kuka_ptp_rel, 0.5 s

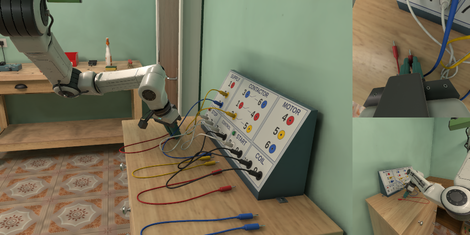R joints -86 50 97 116 -24 -86 -61, 760 156 18, 42 28 -86, 55 -83 0, 11. Torso joints 592. Base. Camera 544 -863 451, 20 92 -33, 98 -21 1

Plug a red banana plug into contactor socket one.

PTP_REL {A1 2.17, A2 5.99, A3 -9.37, A4 5.38, A5 -14.66, A6 -8.26, A7 4.55}
GRIP(0.0)
